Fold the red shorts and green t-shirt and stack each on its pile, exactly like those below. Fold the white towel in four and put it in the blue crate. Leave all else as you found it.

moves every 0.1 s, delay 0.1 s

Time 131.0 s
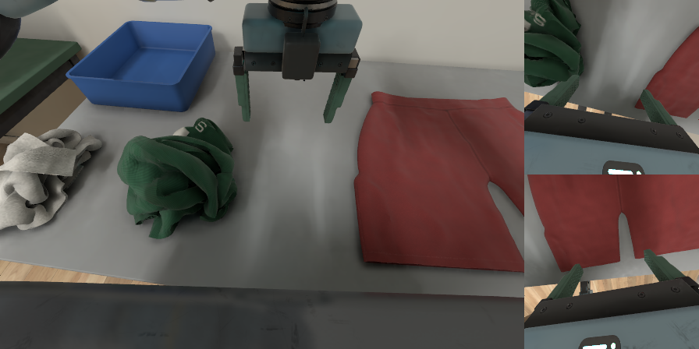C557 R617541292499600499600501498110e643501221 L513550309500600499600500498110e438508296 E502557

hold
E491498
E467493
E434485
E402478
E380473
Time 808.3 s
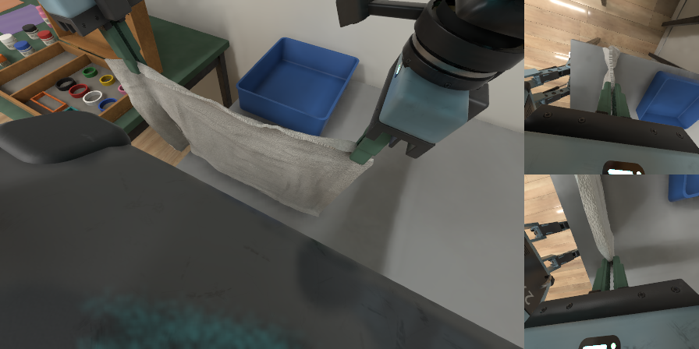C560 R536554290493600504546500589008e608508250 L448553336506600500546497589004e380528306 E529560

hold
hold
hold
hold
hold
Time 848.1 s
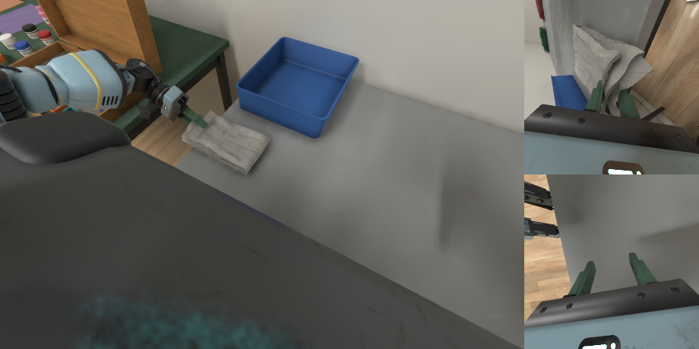C560 R610585250463591520546500589060e632536161 L457618360574558467448581527021e390552314 E529560

L498503501
hold
L499501500500500500495
L500500500500500500490
L500500500
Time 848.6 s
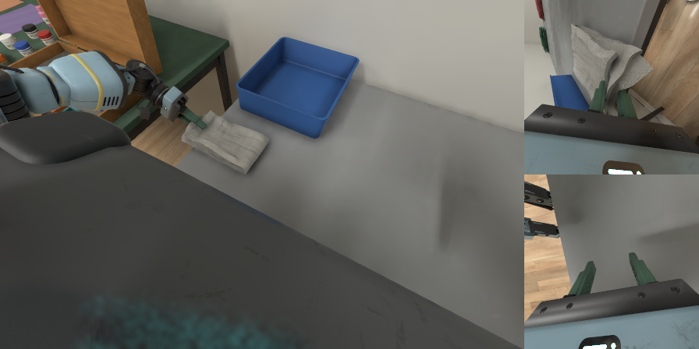C560 R610585250463591520546500589060e632536161 L456619361574558467448581527018e390553314 E529560

L500500500500500501491
L500500500500500501491
L500500500500501500493
L500500500500501500493
L500500500500500500493
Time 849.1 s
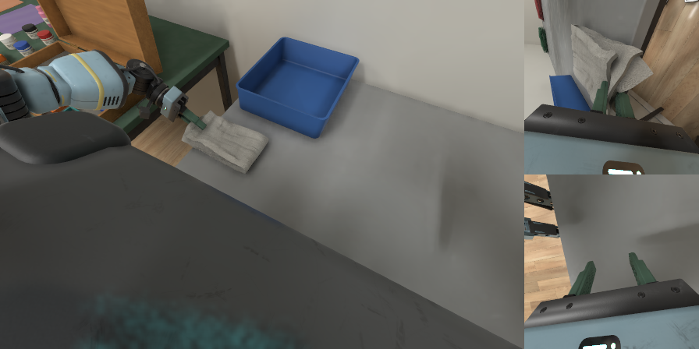C560 R610585250463591520546500589060e632536161 L456619361574559467448581527014e391553315 E529560

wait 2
L500499500
L501494499
L503489499
L504486498
L504485497500501500500
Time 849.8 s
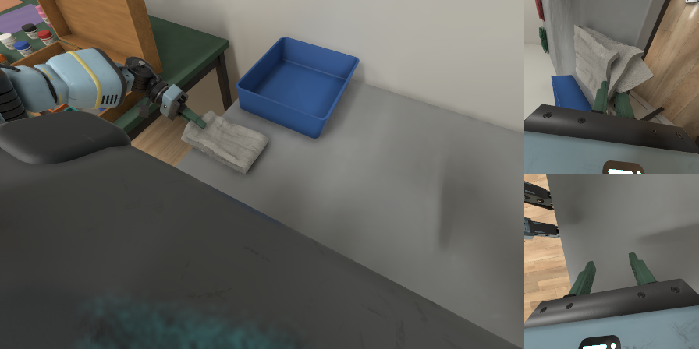C560 R610585250463591520546500589060e632536161 L457617360574559467448581527014e390552314 E529560

L505484497
L506483497
L505482497
L506481497499501500500
L507481497
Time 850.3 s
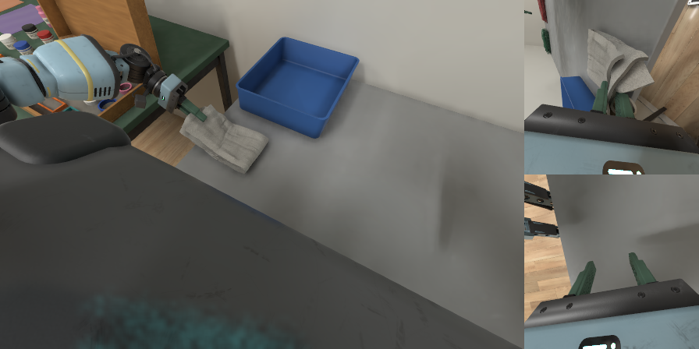C560 R610585250463591520546500589060e632536161 L460608359574559467448581527014e387548313 E529560

L508481496500500500500
L508481496500499500500
L509480495499498500500
L510479494
L510479495500499500500
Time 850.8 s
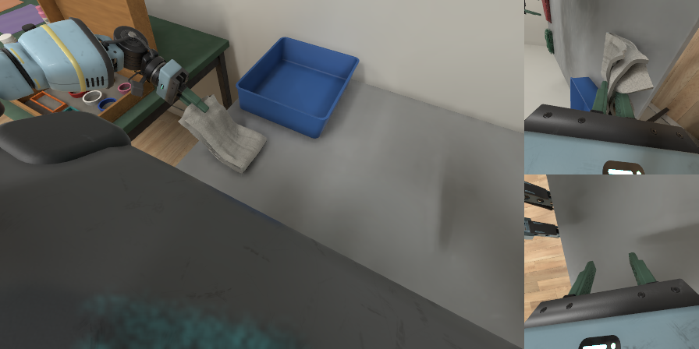C560 R610585250463591520546500589060e632536161 L464597357574559466447581526014e385545312 E529560

L511479495500498500500
L511478494
L511478494499499500500
L511478494499498500500
L511478495499497500500
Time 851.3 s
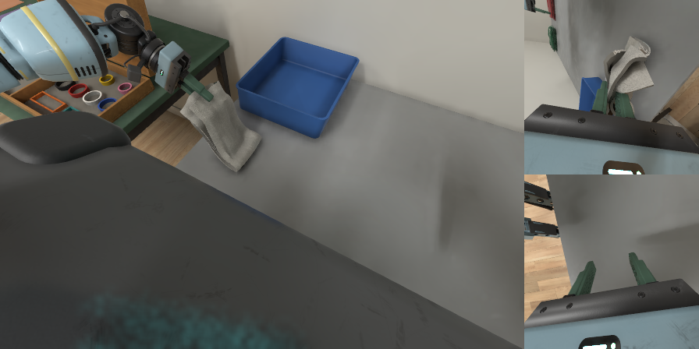C560 R610585250463591520546500589060e632536161 L471585354574559468446581524014e384542310 E529560

L511478495500496499500
L511478495500495499500
L510478496499494500500
L511477497500494500500
L511477496500494500500e497491498
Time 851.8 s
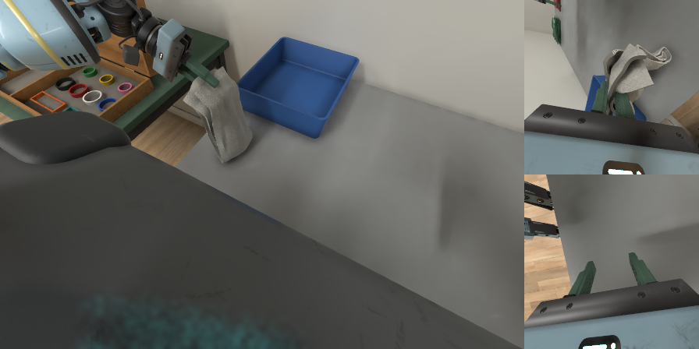C560 R610585250463591520546500589060e632536161 L477573351577559474444581518014e382540309 E529560

L511477496499494500500
L511477497500494500500
L511479497500494500500
L510479497499494499500
L511479498499492499500
